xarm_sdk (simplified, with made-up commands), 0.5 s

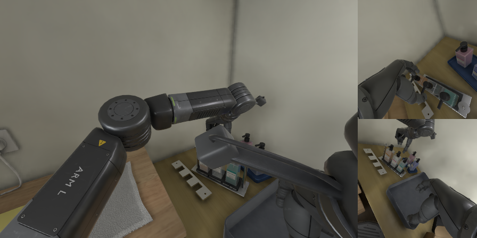R 334 -39 1059, 1 1 -100, 99 -14 0, 75, tips 15 2 125, 24 91 125, 6 91 126, -10 40 66, -21 39 60. L 672 110 982, 0 0 -100, -75 -66 0, 63, tips 15 -8 124, 23 -86 125, 6 -85 126, -10 -40 66, -21 -40 59. Base. Head 25 14. Camera 171 40 1292, 82 42 -40, 42 -90 -8
right.set_servo_cartesian([334.5, -39.4, 1058.8, 179.8, -0.6, 82.0])
right.set_gripper_position(662)
right.move_thumb(14.7, 1.6, 124.6)
right.move_index(23.8, 91.3, 125.5)
right.move_middle(6.5, 91.4, 125.5)
right.move_ring(-9.7, 40.3, 65.7)
right.move_little(-21.4, 39.2, 59.5)
left.set_servo_cartesian([671.7, 109.5, 982.3, 179.8, -0.2, -48.9])
left.set_gripper_position(555)
left.move_thumb(15.3, -7.9, 124.4)
left.move_index(23.5, -85.7, 125.4)
left.move_middle(6.5, -85.4, 125.6)
left.move_ring(-9.7, -40.1, 65.7)
left.move_little(-21.0, -39.7, 59.1)
base.move(0.0, 0.0, 0.0)
head.move(25.4, 14.4)

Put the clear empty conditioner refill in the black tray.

right.set_servo_cartesian([334.9, -38.3, 1058.0, 179.8, -0.6, 82.5])
right.set_gripper_position(664)
right.move_thumb(14.8, 1.0, 124.6)
right.move_index(23.8, 91.4, 125.5)
right.move_middle(6.4, 91.6, 125.6)
right.move_ring(-9.8, 40.1, 65.0)
right.move_little(-21.3, 39.2, 59.0)
left.set_servo_cartesian([672.0, 109.1, 967.8, 179.8, -0.2, -48.9])
left.set_gripper_position(484)
left.move_thumb(15.3, -12.9, 124.4)
left.move_index(23.5, -80.7, 125.4)
left.move_middle(6.5, -80.4, 125.6)
left.move_ring(-9.8, -40.1, 65.9)
left.move_little(-20.7, -39.6, 59.2)
head.move(25.2, 14.4)
